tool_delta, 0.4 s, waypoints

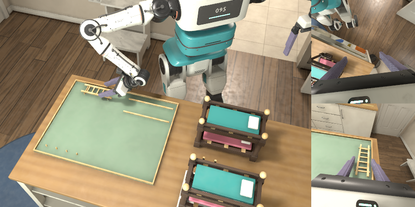R -257 1188 987, -76 61 23, 29 0 96, 64. L 614 901 976, 0 100 0, 95 0 31, 128. Base. Camera 1235, 0 80 60, 100 0 0

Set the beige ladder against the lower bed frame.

R490498508501498500500 L500500500 B500500500
